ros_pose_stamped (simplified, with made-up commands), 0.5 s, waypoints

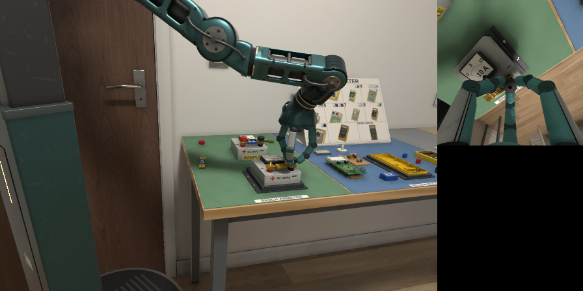R 367 -400 84, 0 0 -100, -34 -94 0, 20, tips 0 -19 152, 16 9 152, -16 9 152. Base. Camera -276 -637 352, 74 58 -34, 62 -78 3
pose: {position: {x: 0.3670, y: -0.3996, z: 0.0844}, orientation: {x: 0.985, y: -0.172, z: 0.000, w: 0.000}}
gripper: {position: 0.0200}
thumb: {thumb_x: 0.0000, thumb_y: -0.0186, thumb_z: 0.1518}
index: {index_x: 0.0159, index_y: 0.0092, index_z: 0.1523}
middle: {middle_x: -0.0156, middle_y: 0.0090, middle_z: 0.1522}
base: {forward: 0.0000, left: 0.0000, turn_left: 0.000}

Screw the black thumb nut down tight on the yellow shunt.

pose: {position: {x: 0.3664, y: -0.3995, z: 0.0844}, orientation: {x: 0.810, y: -0.586, z: -0.002, w: 0.000}}
gripper: {position: 0.0044}
thumb: {thumb_x: 0.0000, thumb_y: -0.0099, thumb_z: 0.1482}
index: {index_x: 0.0050, index_y: 0.0035, index_z: 0.1462}
middle: {middle_x: -0.0040, middle_y: 0.0025, middle_z: 0.1462}
